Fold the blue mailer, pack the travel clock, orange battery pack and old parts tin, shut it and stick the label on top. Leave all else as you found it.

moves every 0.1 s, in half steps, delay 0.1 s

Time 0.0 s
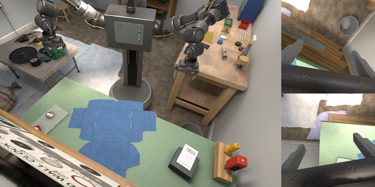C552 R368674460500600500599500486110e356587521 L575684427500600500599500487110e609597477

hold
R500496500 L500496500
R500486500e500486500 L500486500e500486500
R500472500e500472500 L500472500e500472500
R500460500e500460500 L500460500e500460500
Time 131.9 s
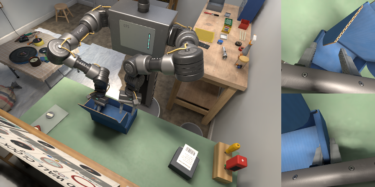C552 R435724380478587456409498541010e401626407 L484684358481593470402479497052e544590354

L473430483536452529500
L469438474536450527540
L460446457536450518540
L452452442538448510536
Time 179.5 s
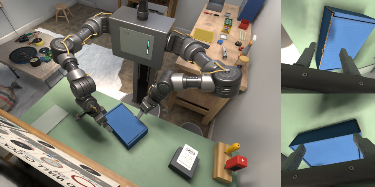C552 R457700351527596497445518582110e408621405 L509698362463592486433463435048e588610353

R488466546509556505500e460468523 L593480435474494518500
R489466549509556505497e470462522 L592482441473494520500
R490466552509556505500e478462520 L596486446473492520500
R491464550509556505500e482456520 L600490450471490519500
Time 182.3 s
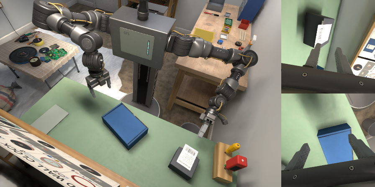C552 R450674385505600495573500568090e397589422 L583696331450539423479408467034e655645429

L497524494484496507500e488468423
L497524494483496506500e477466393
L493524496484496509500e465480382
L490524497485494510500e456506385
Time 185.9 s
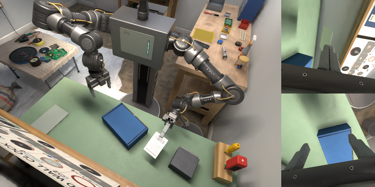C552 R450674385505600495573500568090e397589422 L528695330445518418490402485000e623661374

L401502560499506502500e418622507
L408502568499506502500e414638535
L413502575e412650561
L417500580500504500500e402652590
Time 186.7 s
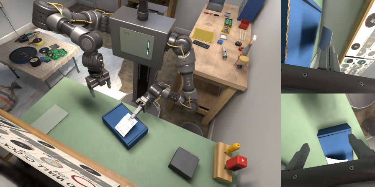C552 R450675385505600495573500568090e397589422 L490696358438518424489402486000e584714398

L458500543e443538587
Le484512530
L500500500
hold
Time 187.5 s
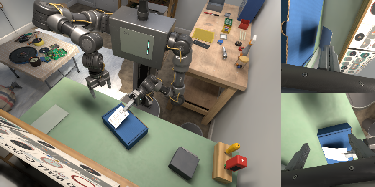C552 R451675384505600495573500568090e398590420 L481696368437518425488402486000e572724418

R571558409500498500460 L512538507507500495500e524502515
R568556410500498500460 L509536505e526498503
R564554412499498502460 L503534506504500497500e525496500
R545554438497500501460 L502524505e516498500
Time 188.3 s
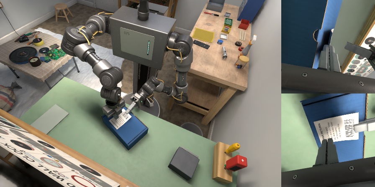C552 R471698357504600496572500569000e427608402 L484707370438525426484403480000e579724422

R500552500
R502542501
R502526501
R499514502
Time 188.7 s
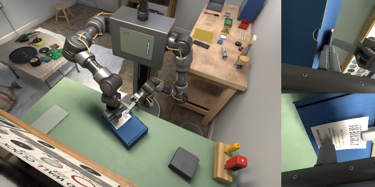C552 R471708358505600496572500569000e426615401 L484707370438525426484403480000e579724422

R499512502 L500500500501500498516
R500508500 L499496497
L497488496500500500500
L498488499
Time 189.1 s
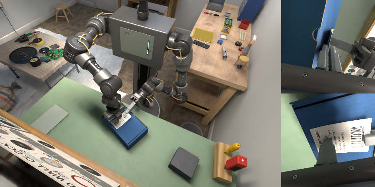C552 R471710358505600495572500569000e426617400 L484707370438526426483403480011e578724422

hold
L506496506
L514494517
L520492522
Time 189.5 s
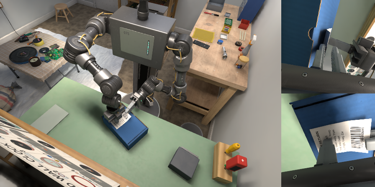C552 R471710358505600496572500569000e427617400 L484705370438526426483403480016e576724422

L520492522
R506490506 L522494505
R516472516 L525498484
R528476524e504474505 L528500470
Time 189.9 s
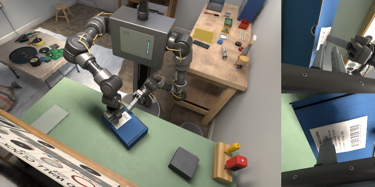C552 R471710358505600495572500569000e427616400 L488704374438526426484403480016e579725428

R534500533 L531500469
R527516526 L530500471
R511520513 L529500468
R502516501 L529500468e553462440
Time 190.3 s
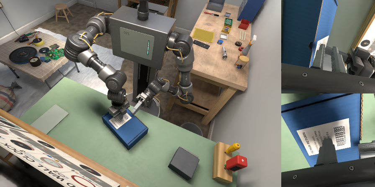C552 R477709364505600495572500569000e428614401 L494704368438526426484403480016e589721418

R500512500 L529500468500500500534
R507492508 L530500466
R515470518 L531500465
R527474526 L530496462
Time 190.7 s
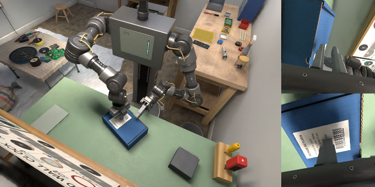C552 R478710364505600495572500569000e429615400 L500704361438526426484403480023e600712407

R534502534 L530496462
R527520526 L530500457
R512520511 L531498456
R502516501 L531496456
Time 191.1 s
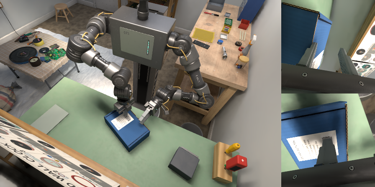C552 R483709370505600495572500569000e431615400 L506703353438525426484403480050e611700396

R500512500 L530494457
R499484502 L529494459
R499450502500500500519 L531496460
R481428510e475442516 L532496458
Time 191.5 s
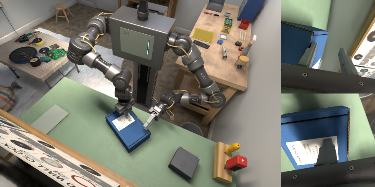C552 R484710370505600495572500569000e431616400 L512702344438525426484403480050e619687389

R459428525500500500540 L532494458
R435438539500500500530 L529494459
R423448549501500498538 L528494458
R415454551 L528494458
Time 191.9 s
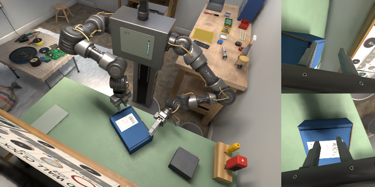C552 R477696375505600495572500569044e422605404 L519701335438525426484403480050e626676386

R415454551500500500532e412460547 L529496459
R414456553e415458554 L531496460
R415454554 L531494460
R438468539 L521494470
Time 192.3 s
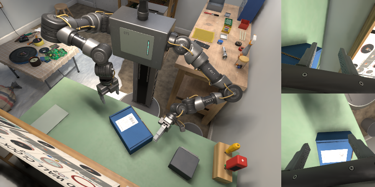C552 R459686386505600494572500569090e403597414 L525700326438526426484403480050e630668386

R470486518
hold
L503502499
hold
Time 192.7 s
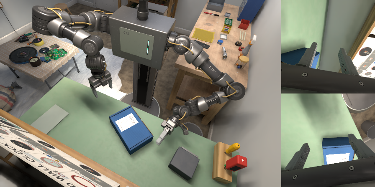C552 R451682391505600495572500569090e395594420 L527700322438526426484403480050e631665386

hold
hold
R496502503 L497498501
R496502500 L497498501
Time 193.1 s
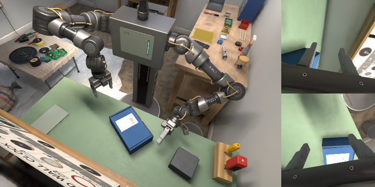C552 R451682391505600495572500569090e395594420 L527700322438526426484403480050e632665386

hold
hold
hold
R534518471500506500460 L502494488
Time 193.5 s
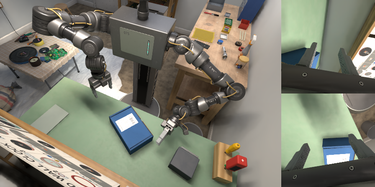C552 R451682391505600495572500569090e395594420 L527699322438526426484403480050e631665385

R570536443500510500460 L505488475
R589546426502512501460 L510486465
R589546426500514500500e598534447 L512488466
R586546427498514499500 L507484470e501478489
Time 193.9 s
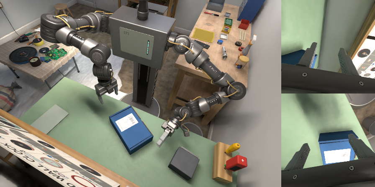C552 R462688381504600496576499565090e407599411 L528698318438526426484403480050e631663385

R583544429497514501500 L504482472
R575548434498512499460 L505482471
R569556437498510499460 L507488470
R549562452498506499460 L506494481
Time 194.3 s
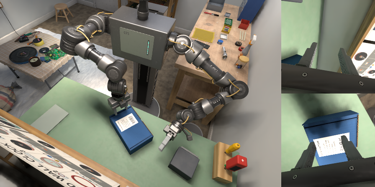C552 R479698367504600496582499557052e428608402 L529694312438525426484403480050e631659383

R529560468497502501460
R511544483497502501466
R501526494
R498514499498500499500
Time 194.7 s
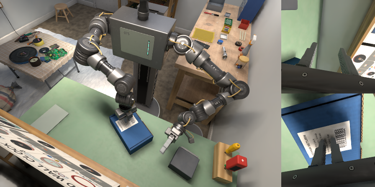C552 R486709359504600495584500555006e439618399 L530694309438526426484403480050e631659382

R501508503
R513490509 L500500500
R526474519
R537484525e521482503
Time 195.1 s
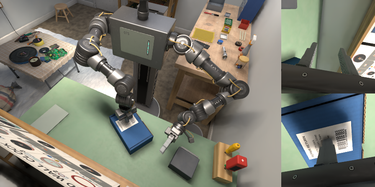C552 R487710360504600494584500555000e439618399 L530693309438526426484403480050e631659382

R539506528
R528520520
R511518509
R500514500
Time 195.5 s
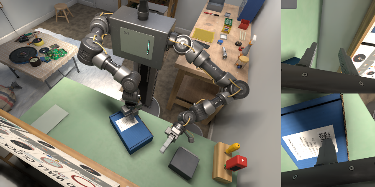C552 R494710365504600495583500555000e443617399 L530693309438525426484403480050e631659382

R498512499
hold
hold
hold
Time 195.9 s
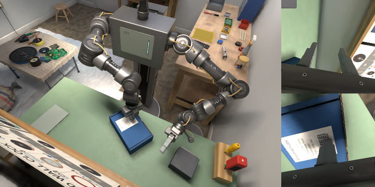C552 R494711364504600494584500555000e443618399 L530693310438525426484403480050e631658382

hold
hold
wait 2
L500502496
hold
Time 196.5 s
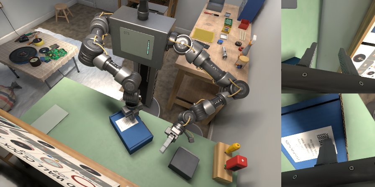C552 R494711364504600494584500555000e443618399 L530693309438525426484403480050e631659382

hold
L499500497
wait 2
R497476501
R493444505500500500519
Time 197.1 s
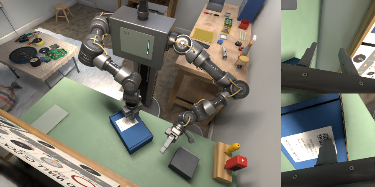C552 R494711365504600495584500555000e443618399 L530693309438525426484403480050e631659382

R476424519
R457428540500500500540
R439438557500500500533e419448519
R427450567501500498540e409454525
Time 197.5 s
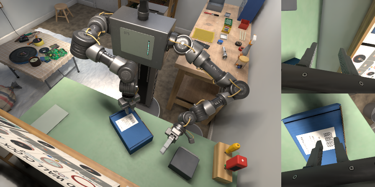C552 R488696370504600494584500555034e436609401 L530693309438525426484403480050e631659382

R422456571503500499527
R421456573502500501535
R424454572
R427456570
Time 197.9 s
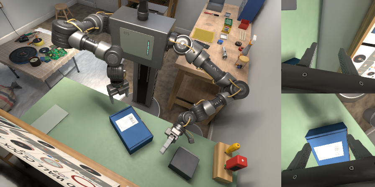C552 R472687385504600494584500555089e417600407 L530693309438526426484403480050e631659382

R453472545
R481490517
hold
R501502498
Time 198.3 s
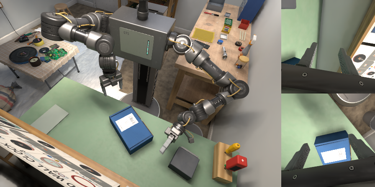C552 R465682392504600494584500555090e406596413 L530693309438526426484403480050e631659382

hold
hold
hold
hold
